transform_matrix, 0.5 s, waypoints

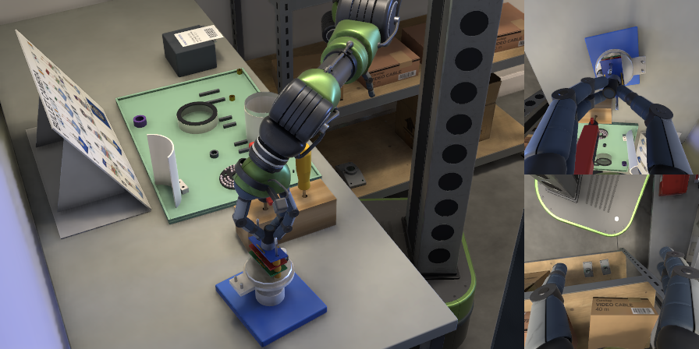R 115 -245 656, 6 15 -99, 91 40 12, 126, tips 0 -75 146, 12 74 147, -12 74 147. L 339 729 1039, -4 -2 -100, 95 31 -4, 11, tips 0 15 145, 12 -13 147, -12 -13 147. Base. Camera 298 1639 1902, 4 -77 -63, -100 -1 -4
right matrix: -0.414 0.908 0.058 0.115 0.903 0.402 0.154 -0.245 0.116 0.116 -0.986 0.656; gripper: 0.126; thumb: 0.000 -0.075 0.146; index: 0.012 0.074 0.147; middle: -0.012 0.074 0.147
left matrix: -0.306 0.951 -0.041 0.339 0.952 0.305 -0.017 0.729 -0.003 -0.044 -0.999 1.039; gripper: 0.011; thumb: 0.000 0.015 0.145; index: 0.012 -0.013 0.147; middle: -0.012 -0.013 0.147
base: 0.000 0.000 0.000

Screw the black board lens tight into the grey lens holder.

right matrix: -0.408 0.911 0.058 0.116 0.905 0.395 0.156 -0.246 0.119 0.116 -0.986 0.655
left matrix: -0.599 0.800 -0.024 0.339 0.800 0.599 -0.022 0.731 -0.003 -0.033 -0.999 1.039; gripper: 0.022; thumb: 0.000 0.021 0.146; index: 0.012 -0.019 0.148; middle: -0.012 -0.020 0.147
